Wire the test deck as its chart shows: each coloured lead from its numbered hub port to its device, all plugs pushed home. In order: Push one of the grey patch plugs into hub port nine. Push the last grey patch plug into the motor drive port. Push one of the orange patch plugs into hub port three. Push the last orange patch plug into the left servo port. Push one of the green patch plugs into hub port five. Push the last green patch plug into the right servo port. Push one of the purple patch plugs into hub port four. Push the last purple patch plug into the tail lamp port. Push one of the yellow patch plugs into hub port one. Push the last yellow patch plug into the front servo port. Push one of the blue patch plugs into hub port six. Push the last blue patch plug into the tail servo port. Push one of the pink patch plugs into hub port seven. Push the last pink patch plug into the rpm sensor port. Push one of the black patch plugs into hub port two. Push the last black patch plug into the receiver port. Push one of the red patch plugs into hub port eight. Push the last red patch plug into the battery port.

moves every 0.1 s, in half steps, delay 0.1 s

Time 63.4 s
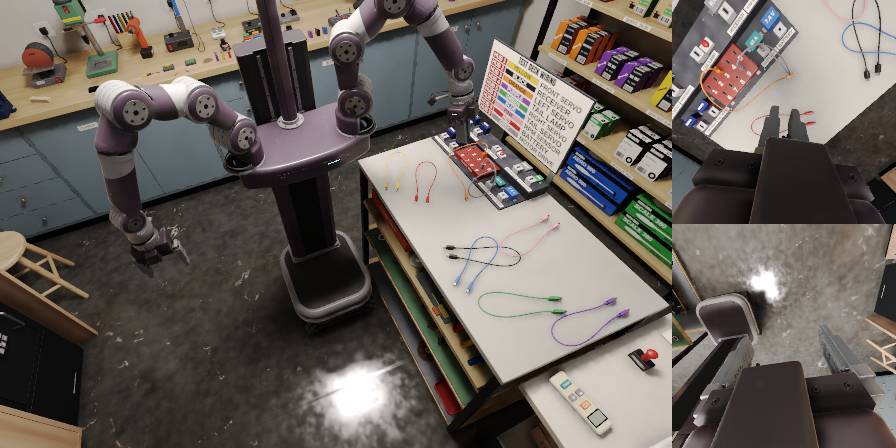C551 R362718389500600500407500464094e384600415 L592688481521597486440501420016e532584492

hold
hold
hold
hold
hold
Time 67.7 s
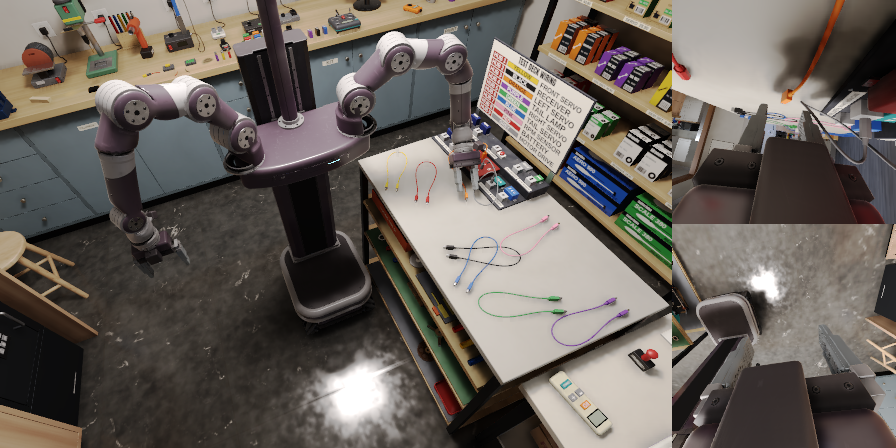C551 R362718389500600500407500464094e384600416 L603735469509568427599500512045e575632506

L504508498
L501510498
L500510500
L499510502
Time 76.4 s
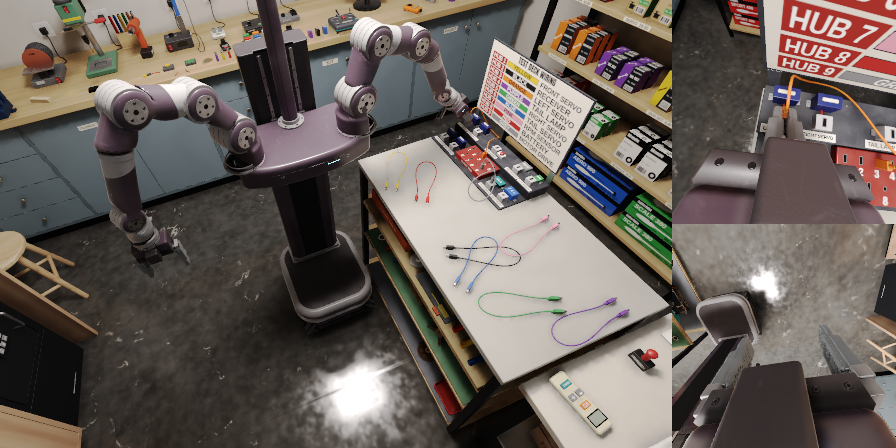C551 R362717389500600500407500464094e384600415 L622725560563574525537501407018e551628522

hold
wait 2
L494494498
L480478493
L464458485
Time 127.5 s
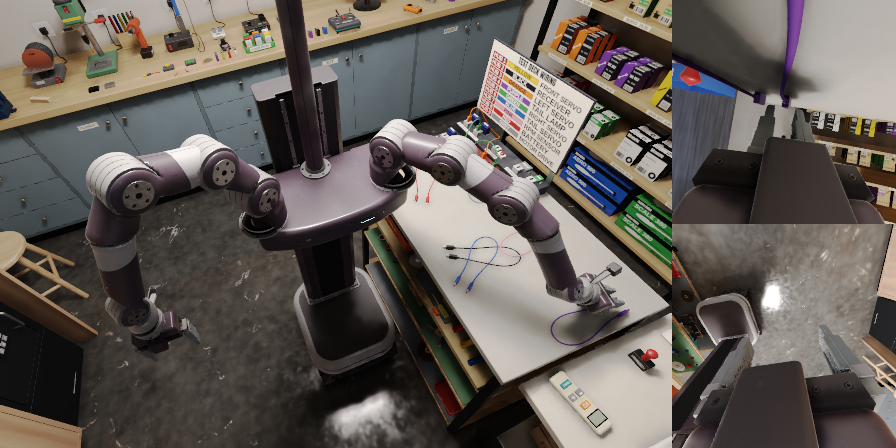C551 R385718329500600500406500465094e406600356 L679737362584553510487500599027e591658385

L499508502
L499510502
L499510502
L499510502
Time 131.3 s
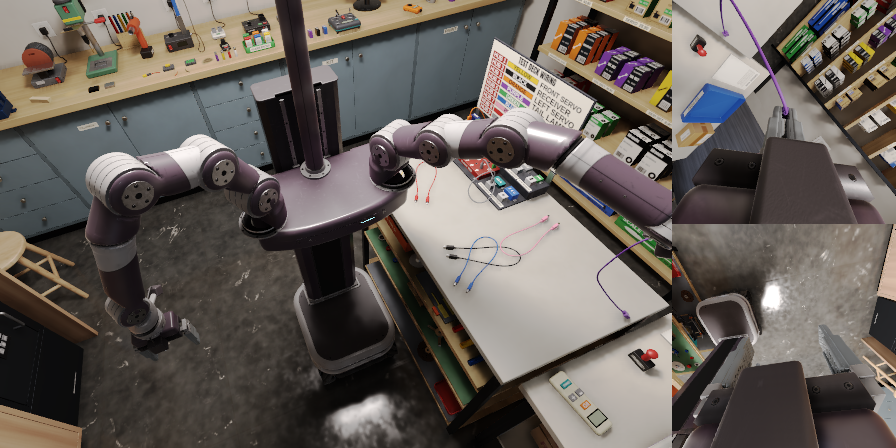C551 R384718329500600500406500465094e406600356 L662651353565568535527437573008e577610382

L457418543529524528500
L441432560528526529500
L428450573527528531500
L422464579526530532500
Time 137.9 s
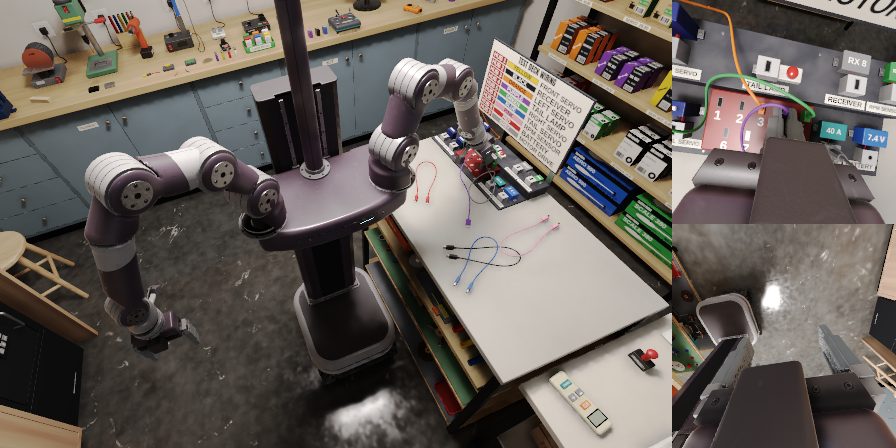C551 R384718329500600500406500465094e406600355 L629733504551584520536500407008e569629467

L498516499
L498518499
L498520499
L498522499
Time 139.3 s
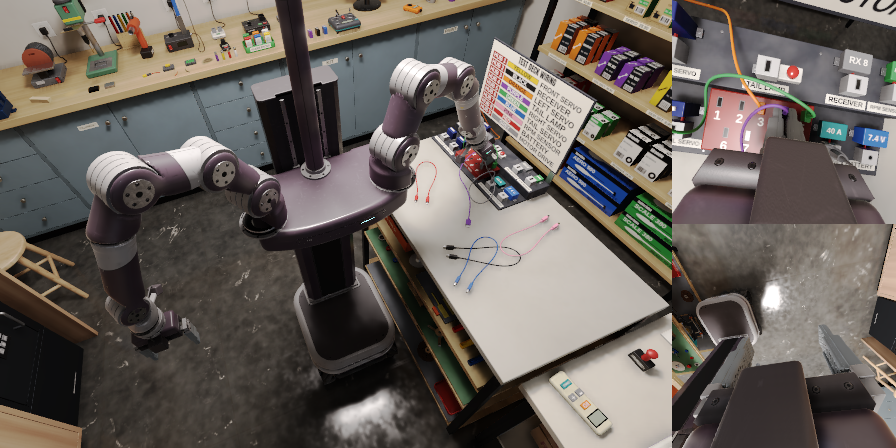C551 R384718329500600500406500465094e407600356 L629733504550584519536500407008e570628467

hold
L500498500500500500510
L500498500501500498508
hold
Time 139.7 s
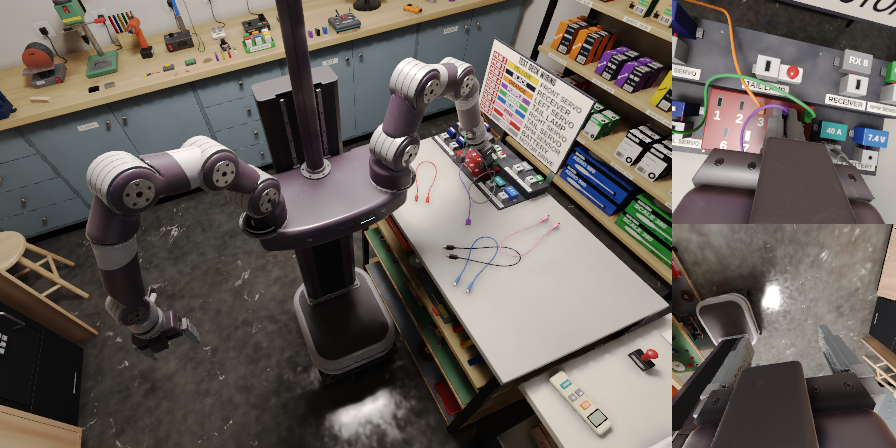C551 R384717329500600500406500465094e406600356 L629733504550584519536500407010e570628467

hold
hold
hold
L495488496
L485466493
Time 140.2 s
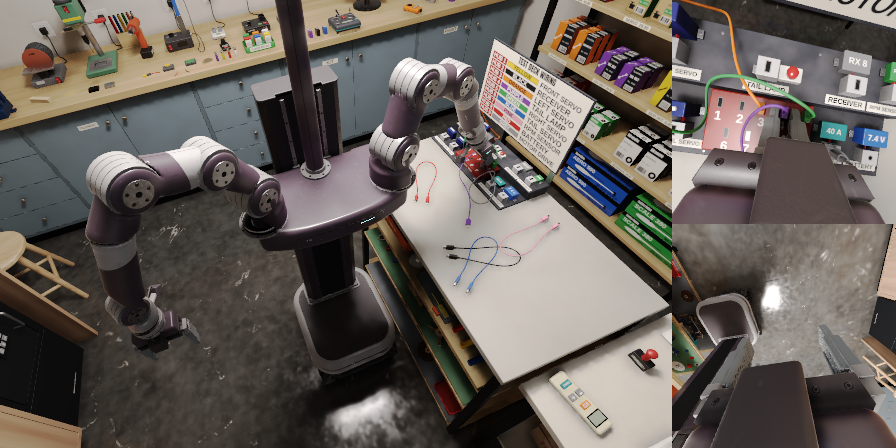C551 R384717329500600500406500465094e406600356 L629733505551584520536500407016e569628467

L471438488
L459414481
L450406467500508503500
L447416451500518507500
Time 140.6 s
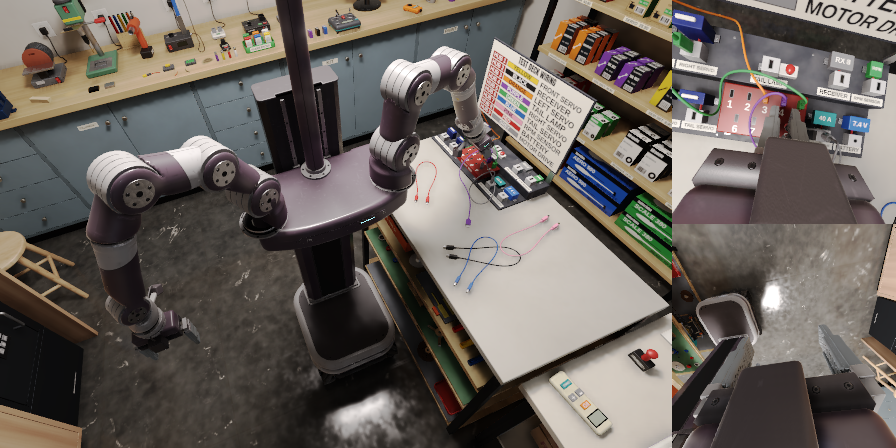C551 R385717329500600500406499465094e406600356 L623721502551584520536500407016e563617463

L445430437499530512500
L445444430501542516500
Re502500501 L446454426502550517500e484422485
L449460422501554518500
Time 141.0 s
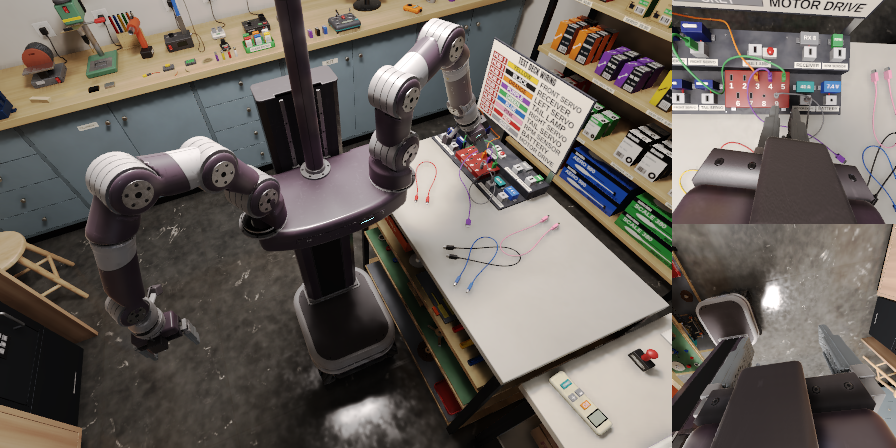C551 R384718329500600500406500465094e406600355 L611705489548587511516504401016e555598456

L450466424500556520500
L449470422500556520500
L447468421501556518500
L447468418501554518500
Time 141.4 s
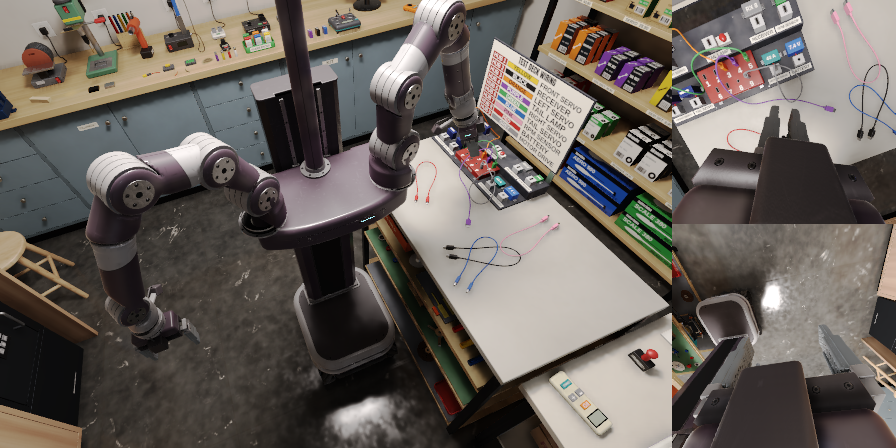C551 R384718329500600500406500465094e407600356 L600697473537593496476505403016e552584452

L447468421502550517500
L452470428502540514500
L461476439499528512500
L472484458498518509500
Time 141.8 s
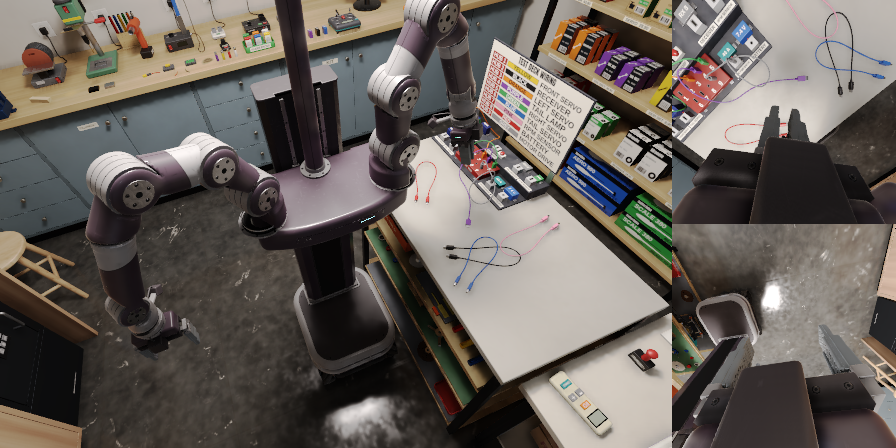C551 R384718329500600500406500465094e407600356 L589690456523596487444503417016e545577443

L484490475
hold
hold
hold
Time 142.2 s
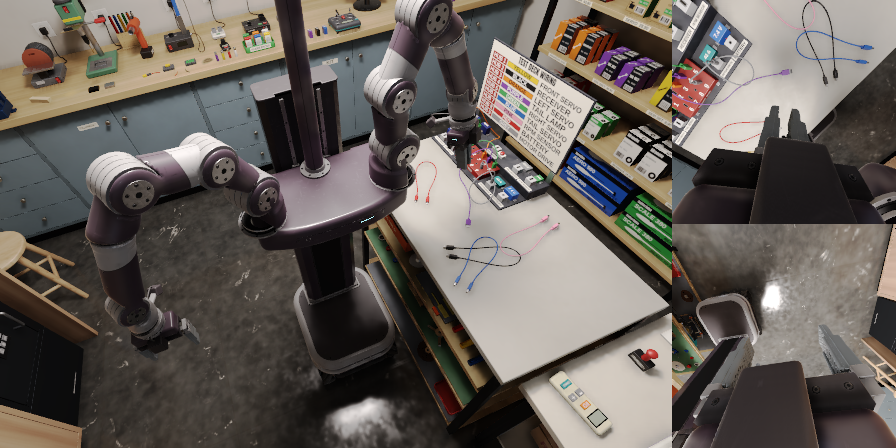C551 R384718329500600500406500465094e407600356 L585688450519597486437501422016e541575439

hold
L510514493495490504530
L519530485489476511500
L527540481483460519500
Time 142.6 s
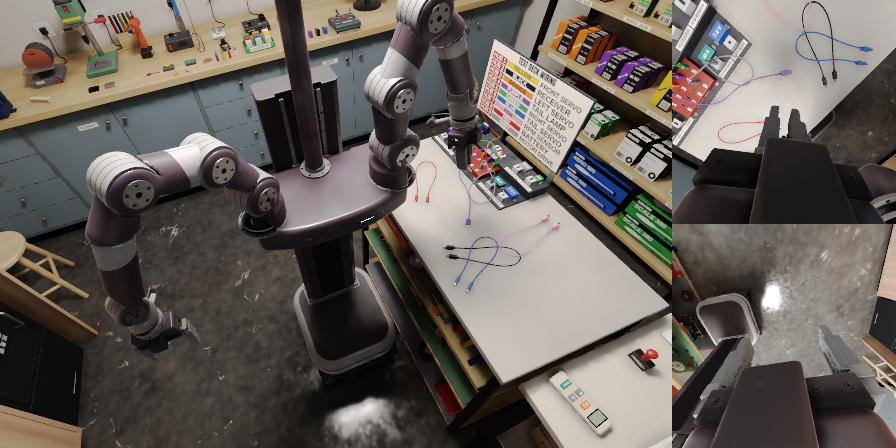C551 R384718329500600500406500465094e407600356 L586689449518597484440498420028e543575440

L531544479479448524500
L529542479478442529500
L523540483478440531500
L519538485480442530500
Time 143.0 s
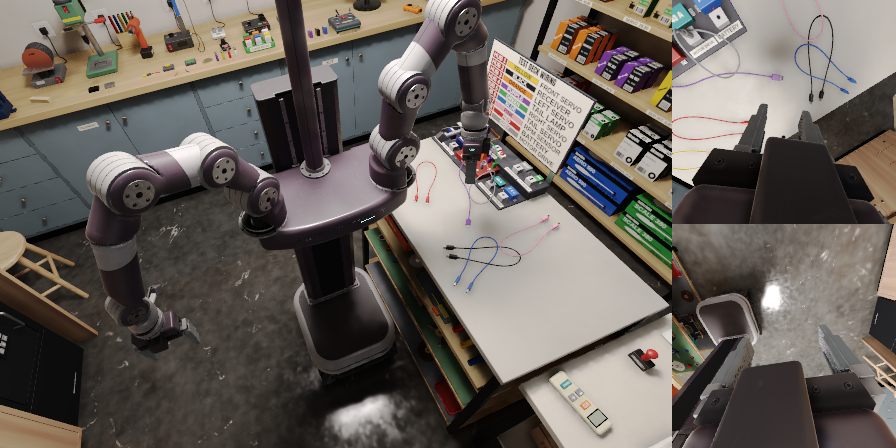C551 R384718329500600500406500465094e407600356 L592698445508596474473478406046e559581446

L517538485482442534500
L514538488483442535500
L512540491485442536500
L508540493488444539500
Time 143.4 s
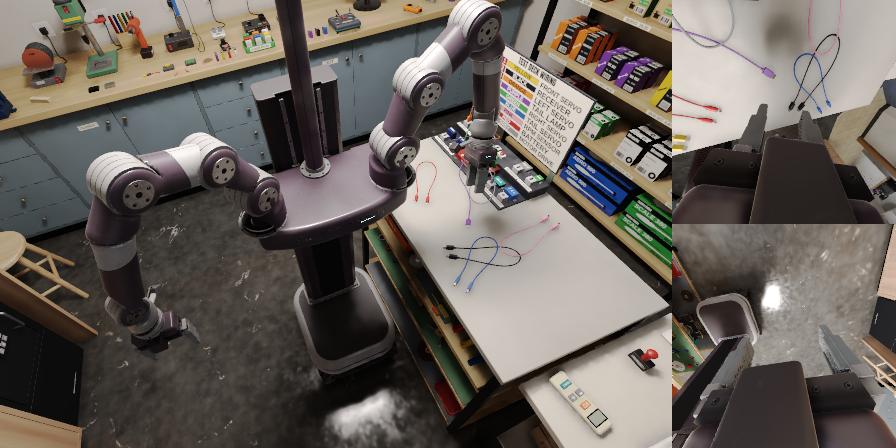C551 R384718329500600500406500465094e407600356 L595706442498593462522463409046e573590452

L506540495488446541500
L505542496490448543500
L504544498493448542500
L502550497494448544500
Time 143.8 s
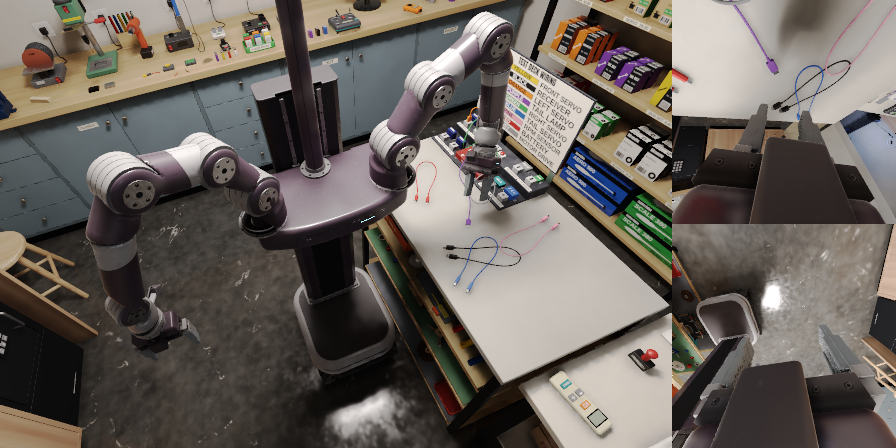C551 R384718329500600500406500465094e407600356 L597715441488586451566470431046e584601459

L501554498494450544500
L500558500495458539500
L498560499497468530500
L498552499499482517500
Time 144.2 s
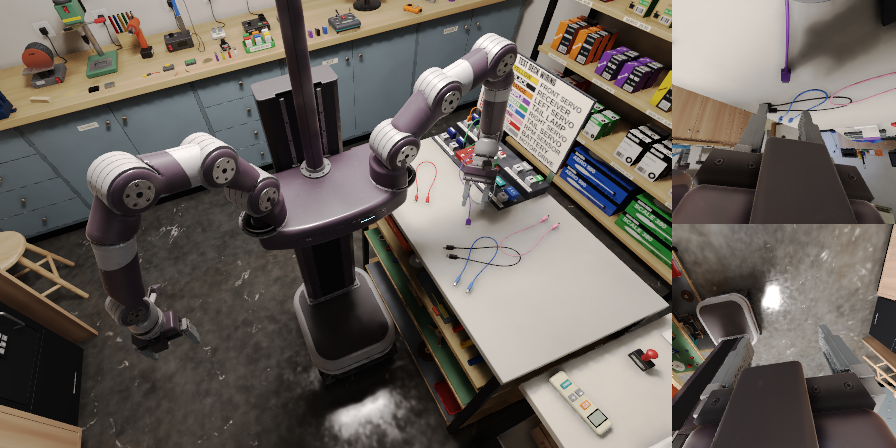C551 R385717329500600500406500465094e407600356 L597727440481578441592493461046e592616465

L500536500
L500520500
hold
hold
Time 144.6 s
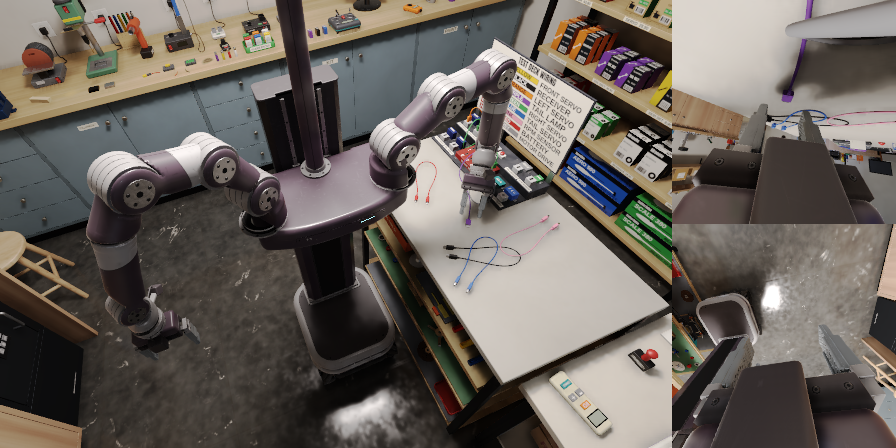C551 R385717329500600500406500465094e407600356 L597736440479576439595500468046e595626467

hold
hold
L500500500500500500485
L501502498500498500500
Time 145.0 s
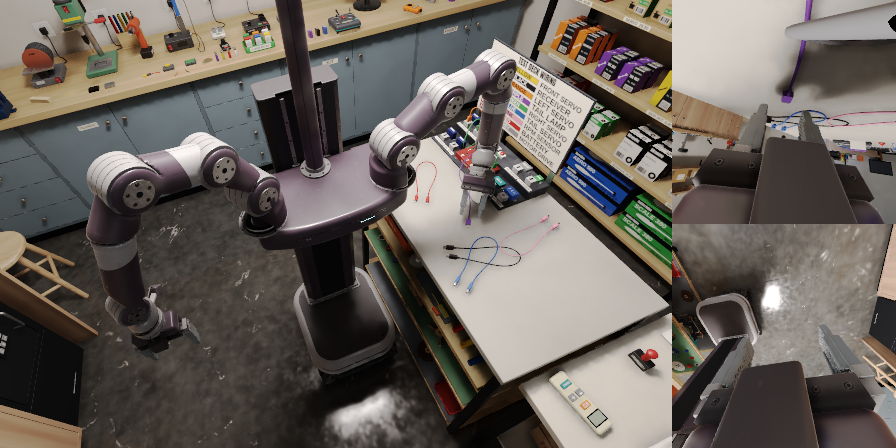C551 R385717329500600500406500465094e407600356 L597736440480576439595500468046e595625467

L502506497
L502510497
L501510498
L500510500
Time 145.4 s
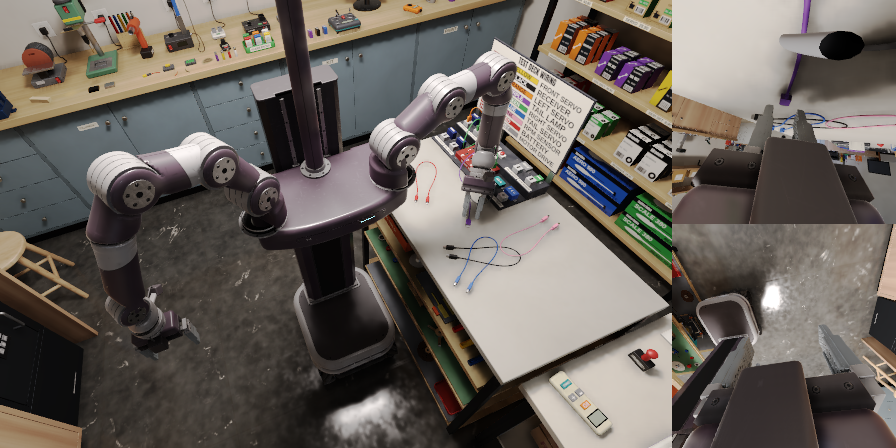C551 R385718329500600500406500465094e407600356 L598738440480576439595500469031e595627467

L497510500
L497510500
L500510500
L500510500
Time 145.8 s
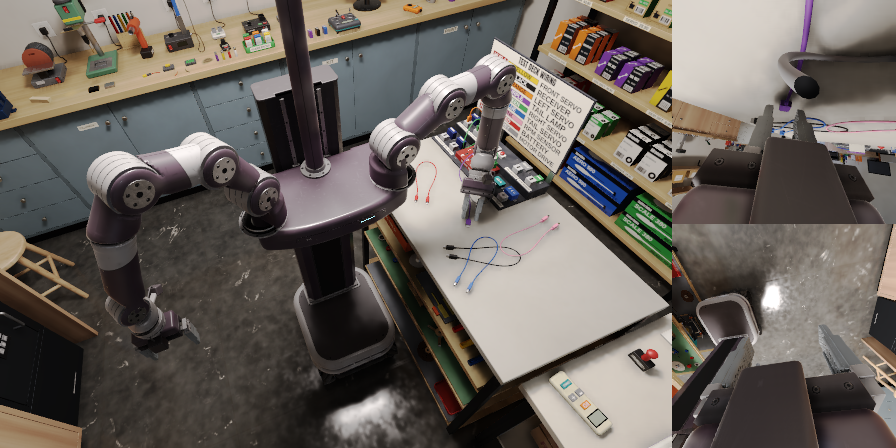C551 R385717329500600500406500465094e407600356 L598740440480576439595500469031e596629468

L500512500
L500512500
L500510500
L500498500
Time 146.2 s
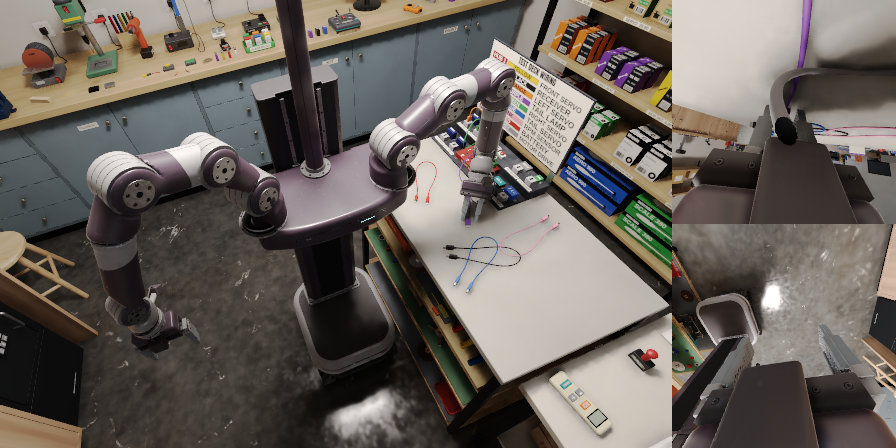C551 R384717329500600500406500465094e407600356 L598742440480576438595500469031e596632468

hold
hold
L500500500
hold
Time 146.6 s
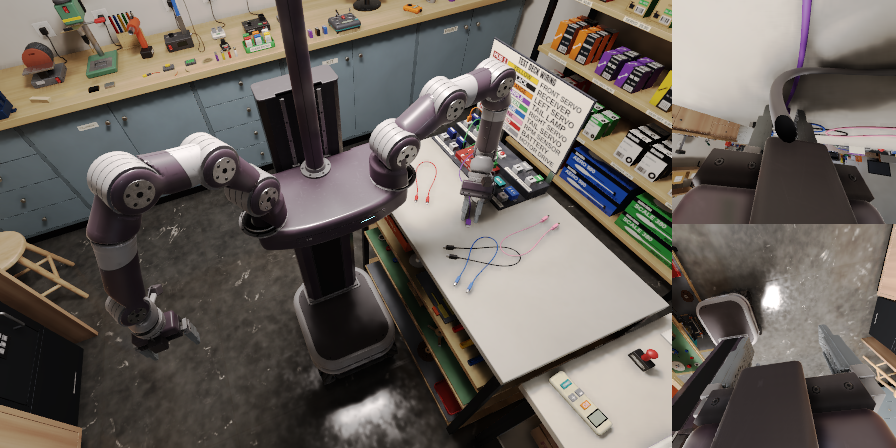C551 R385717329500600500406500465094e407600356 L598742440480576439595500469031e596631468

hold
L500500500500500500469
hold
L500500500502498501500
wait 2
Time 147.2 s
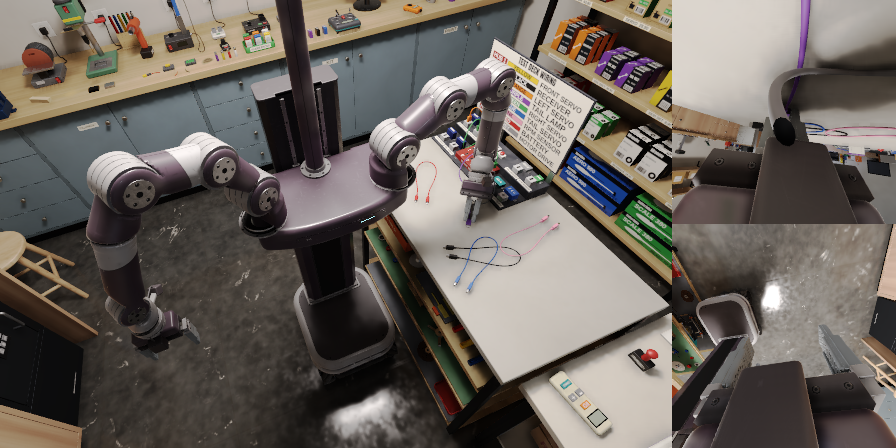C551 R385717329500600500406500465094e407600356 L598742440480576439595500469015e596631468

hold
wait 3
L498484499
L498458499501500498500
L500428500503500490500
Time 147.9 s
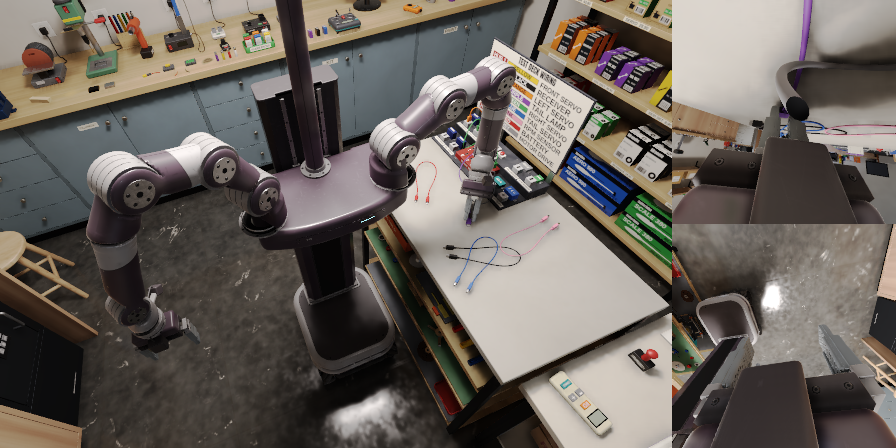C551 R385717329500600500406500465094e407600356 L598740440481577439595500470015e596630468

L500404500509500479500
L502390501514498468500
L502388504518496461500
L503394512522494459500
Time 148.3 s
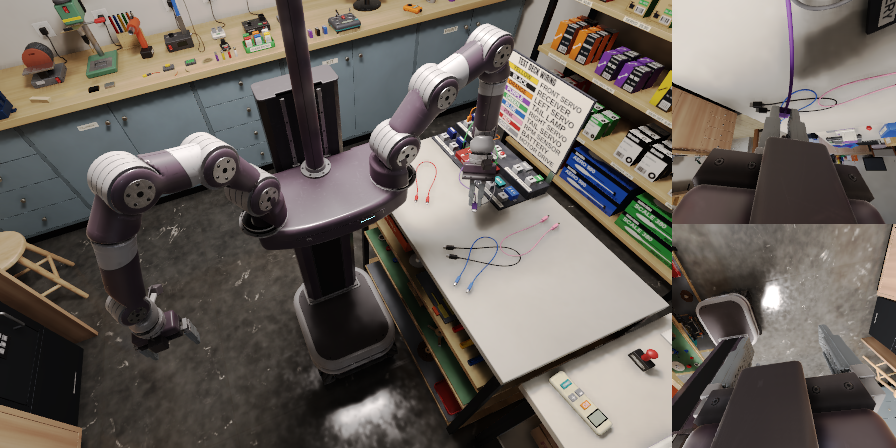C551 R385717329500600500406499465094e407600356 L599719440497584446594485471015e587608463

L509398525526488460500
L518408542529480462500
L528426559533474467500
L535444575538466474500
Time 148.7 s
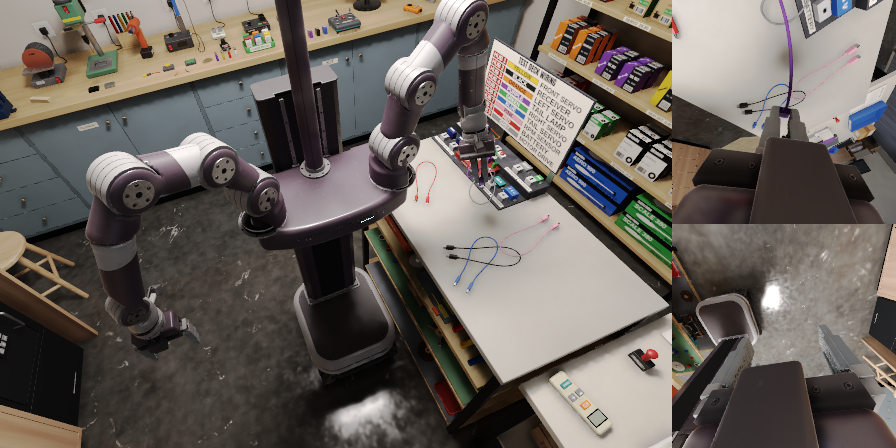C551 R384718329500600500406500465094e407600356 L601699447528590467590463476015e564586453

L539460583540460481500
L538472585542458492500
L536482584544456501500
L538490585545456507500
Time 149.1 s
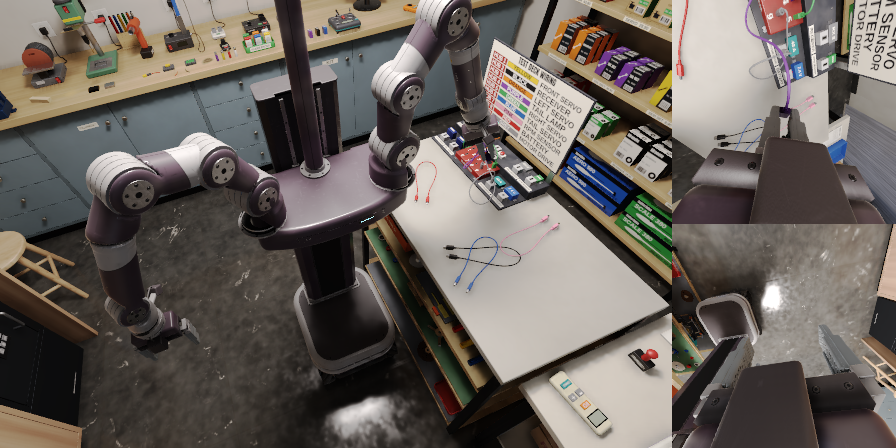C551 R384718329500600500406500465094e407600356 L608691465542591504591459491015e553580446

L536494584544458511500
L539496583545460517500
L541500585544462521500
L542506586542464525500
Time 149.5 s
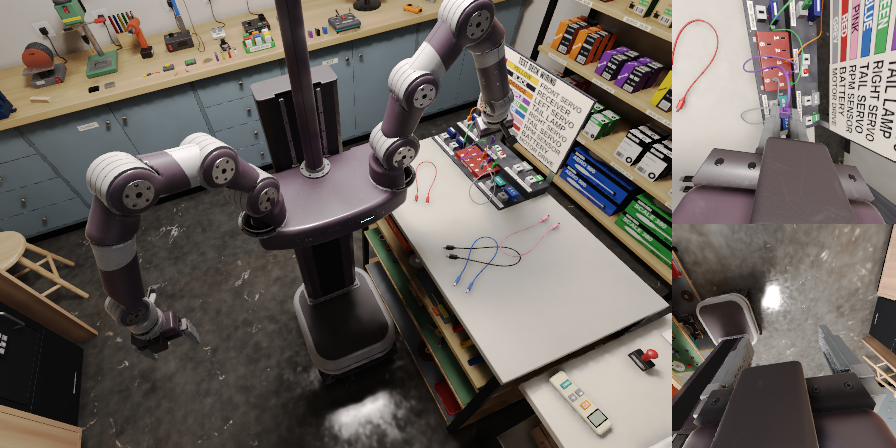C551 R384718329500600500406500465094e407600356 L615690483525587543595469508015e564581445

L543510589540466526500
L547520587536472525500
L550534586533476526500
L549554573527480524500
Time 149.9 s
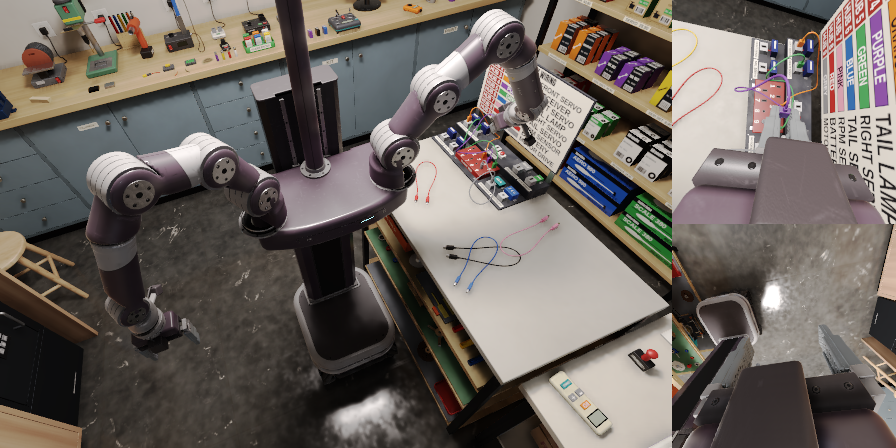C551 R384718329500600500406500465094e407600356 L625693502495575566596484525015e584595449

L548574555521484519500
L545586537515490514500
L537584524
L526570512
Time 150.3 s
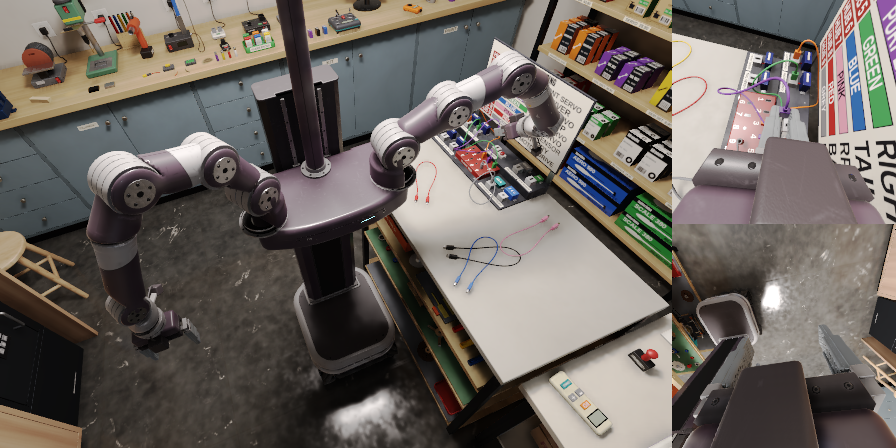C551 R385717329500600500406500465094e407600356 L634709513477564573594494535015e600621454

L518548506
L510528503
hold
hold
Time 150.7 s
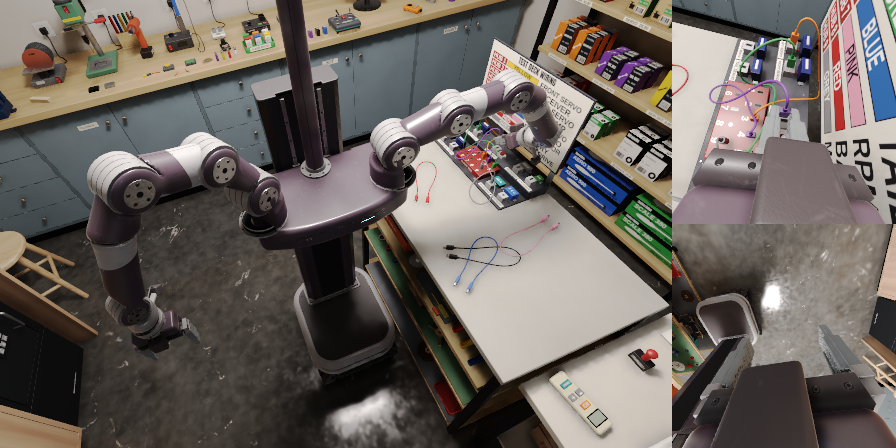C551 R385717329500600500406500465094e407600356 L638718515478564574594493534015e604633456

hold
hold
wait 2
L503502502501500498500
L508508506
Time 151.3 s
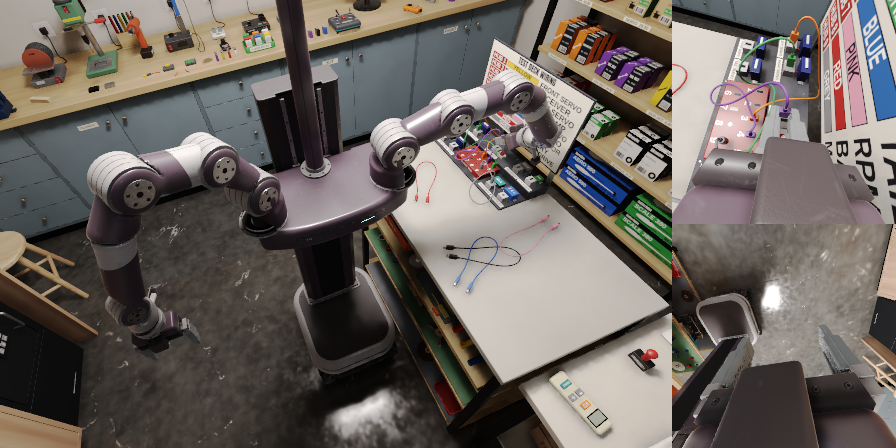C551 R385717329500600500406500465094e407600356 L638718515478564574594493533015e604634456

L508516506501500498500
L505522504
L500524500
L498526499
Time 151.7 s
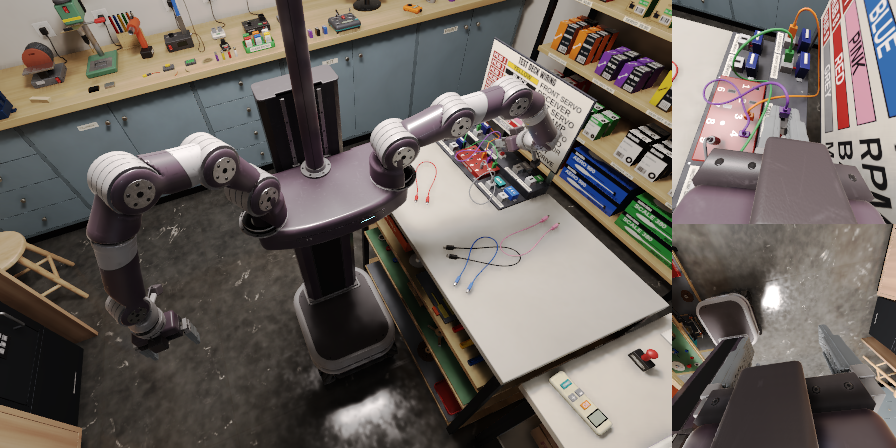C551 R385717329500600500406500465094e407600356 L639722516479563574594492534015e605638456

L498526499
hold
L497522500
L499522502493500500500
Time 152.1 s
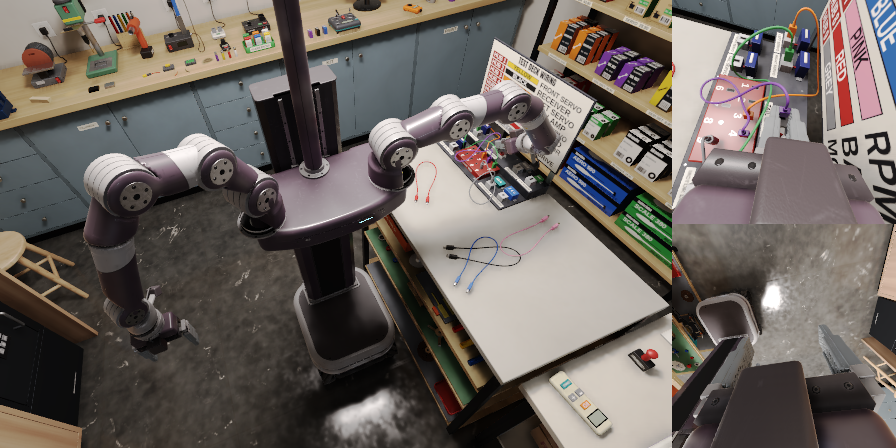C551 R384718329500600500406500465094e406600356 L639723516479561576594491533015e605641456

hold
hold
L498522503
hold
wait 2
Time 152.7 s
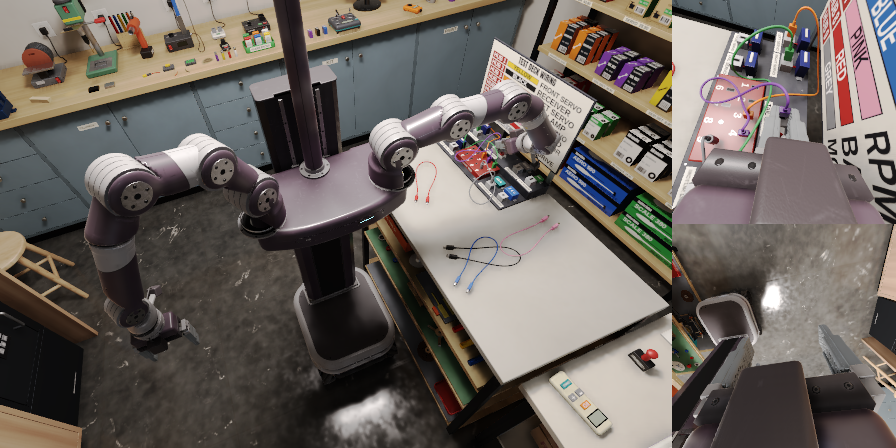C551 R384718329500600500406500465094e407600356 L640723516479561576594491533015e605641456

hold
L498512503
L498504503
L498502503
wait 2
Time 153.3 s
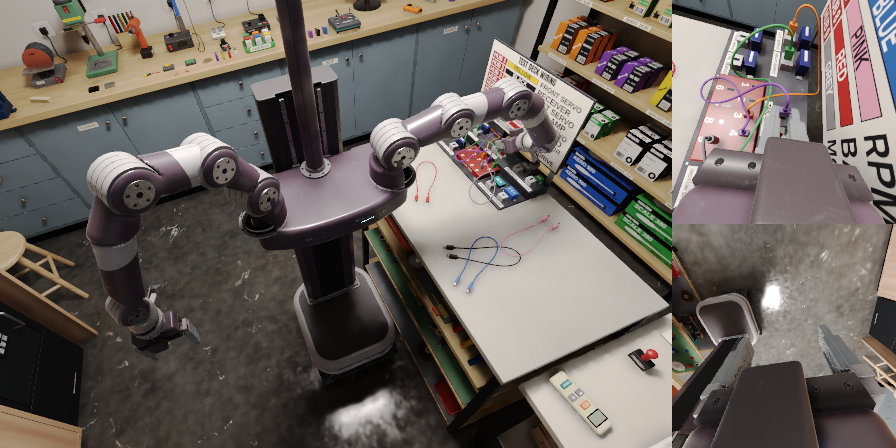C551 R385718329500600500406500465094e407600356 L640723516479563575594491533015e605639456

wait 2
L496504502
L496506502
hold
L499506502
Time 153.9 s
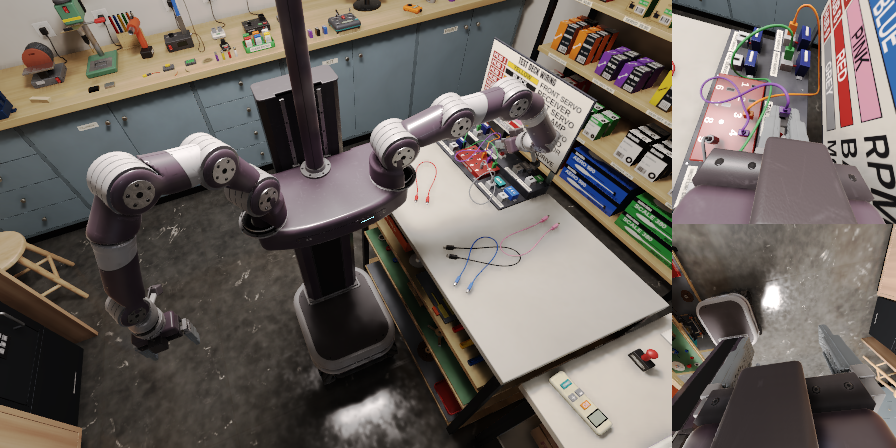C551 R385718329500600500406500465094e407600356 L639723516480563575594491533015e605639456

L498506503
L497506500
hold
L496506502
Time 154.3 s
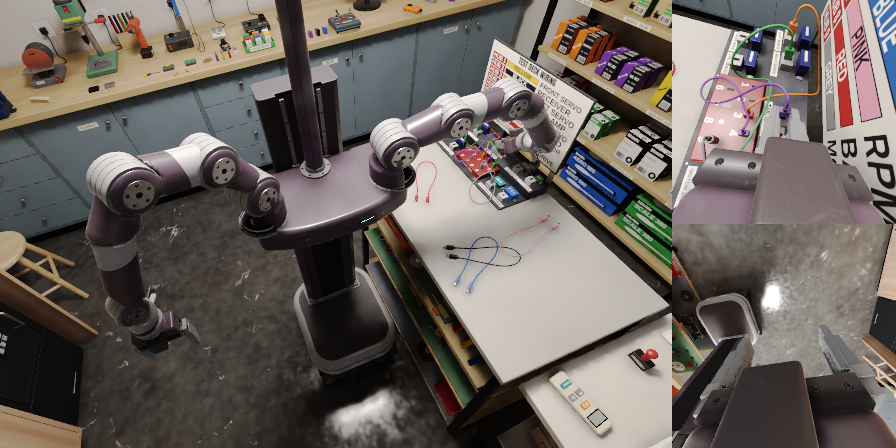C551 R384718329500600500406500465094e407600356 L639723516480563575594491533015e605639456

L493506502
L495506504
L496506505
hold
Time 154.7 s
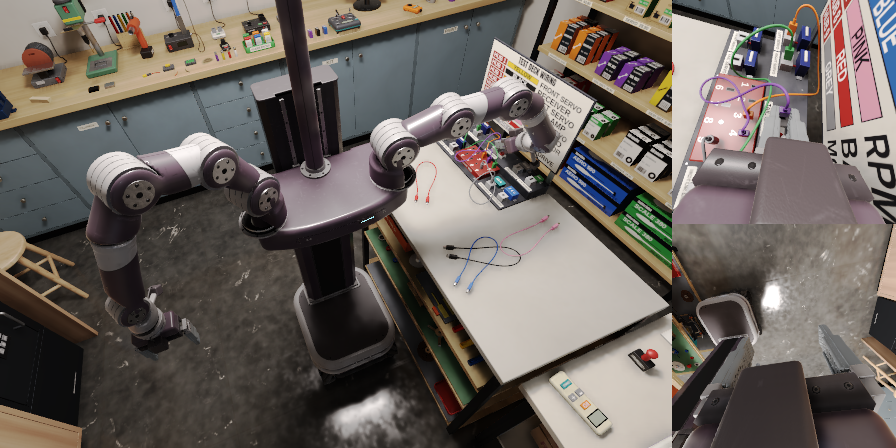C551 R385718329500600500406500465094e407600356 L639723516480563575594491533015e605639456

L496506505
L498506506
L501506506
hold
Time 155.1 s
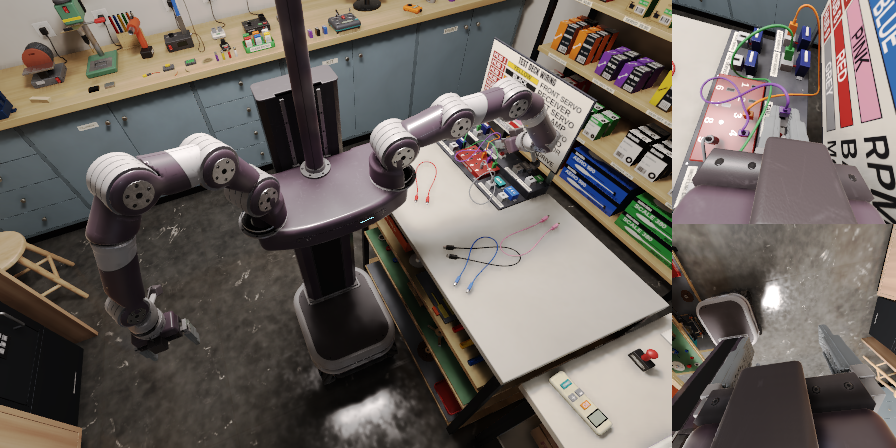C551 R384718329500600500406500465094e407600356 L639723516479563575594491533015e605639456

L502506501
hold
L501506498
hold
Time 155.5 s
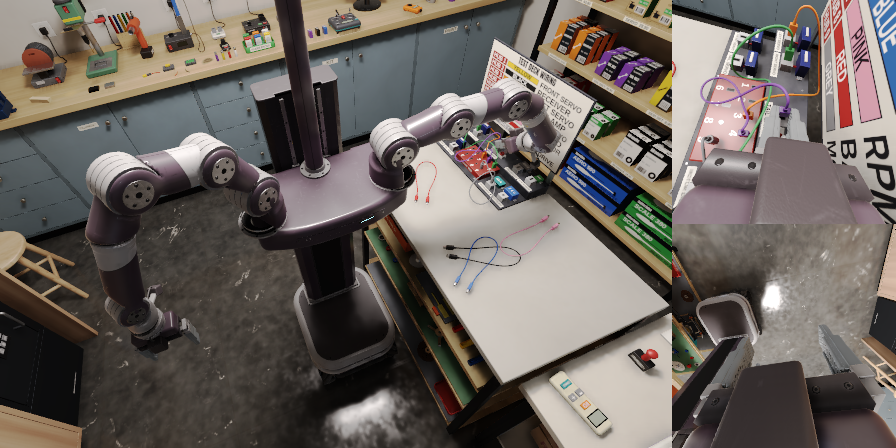C551 R384718329500600500406500465094e407600356 L640723516479563575594491534015e605640456

L501506496
L499506494
hold
L496506495
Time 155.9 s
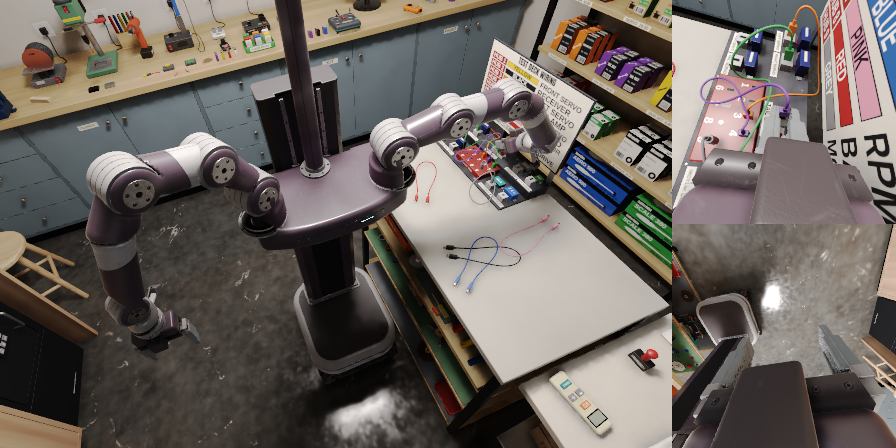C551 R384718329500600500406500465094e407600356 L640723516479562575594491533015e605640456

L497506498
hold
L498504499497502500500
hold
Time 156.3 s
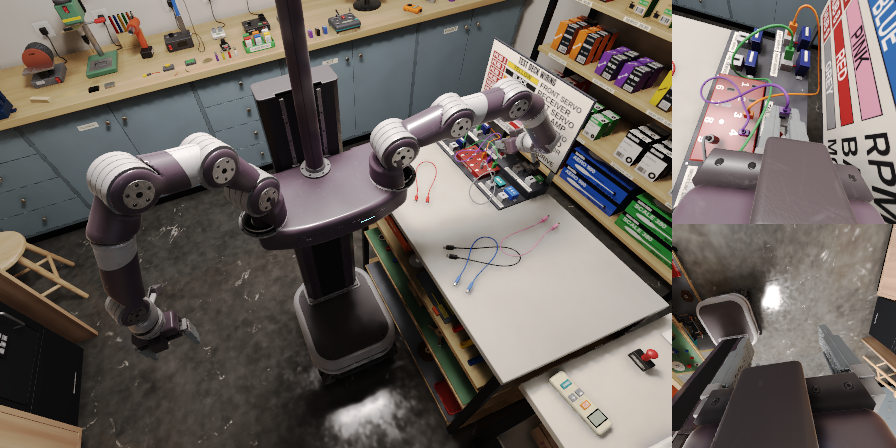C551 R384718329500600500406500465094e407600356 L640723516480563575594491533015e605639456

L500506500497502500500
L497506500
L494506501
L493506502
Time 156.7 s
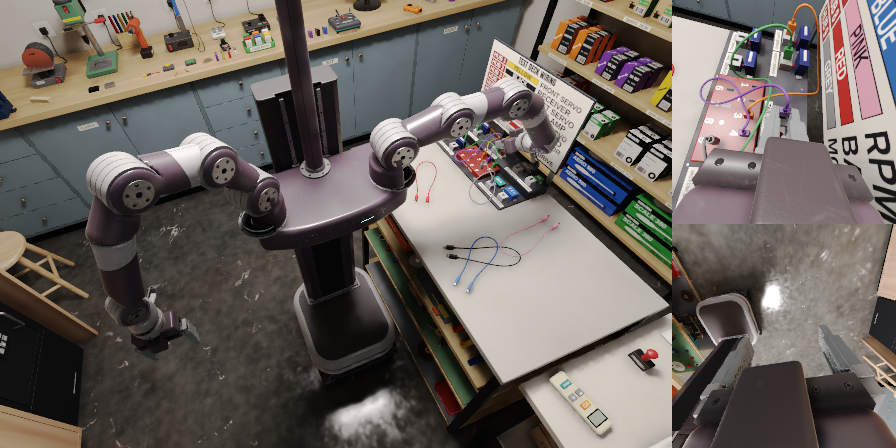C551 R384718329500600500406500465094e407600356 L640723516481563576595491531015e605639456

L495506504
L494506505
L493506510
hold
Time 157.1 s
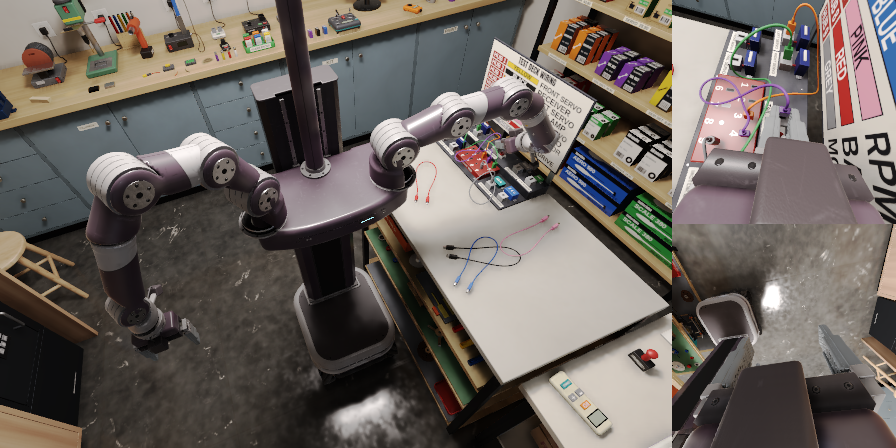C551 R384718329500600500406500465094e407600356 L639723516481563575595491531015e605638456

L497506508
L500506507
L501506506
L503506502
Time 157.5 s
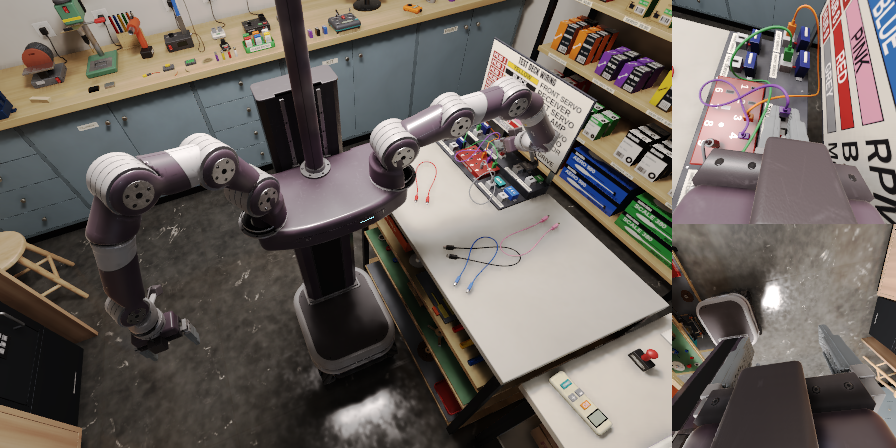C551 R384718329500600500406500465094e407600356 L639723517480563575594492532015e605639457

L506506502
L507506500
L508506499
L508506499
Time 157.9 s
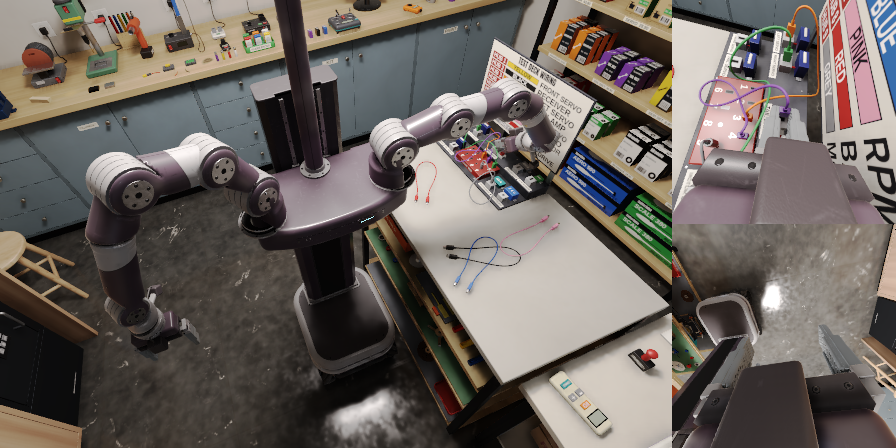C551 R384718329500600500406500465094e407600356 L640723517480563575594492532015e605640457

L508506496
L508506493
L503506492
L500506493
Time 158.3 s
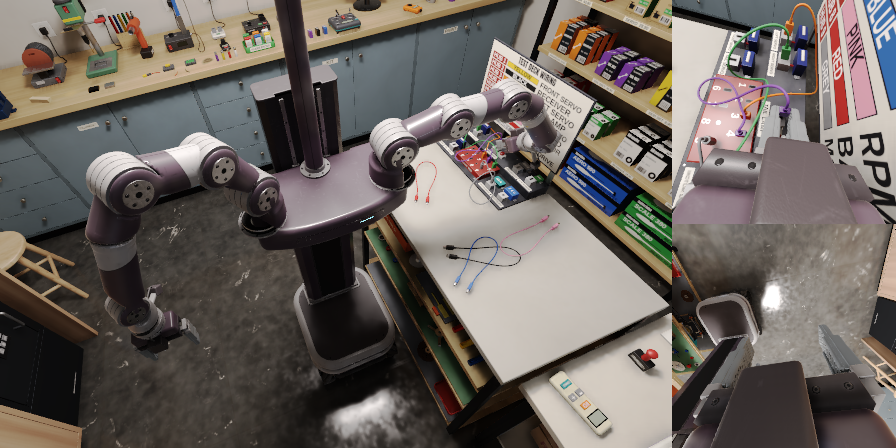C551 R384718329500600500406500465094e407600356 L641723516480563575594492532015e605640456

hold
L498504499
L499506502
hold
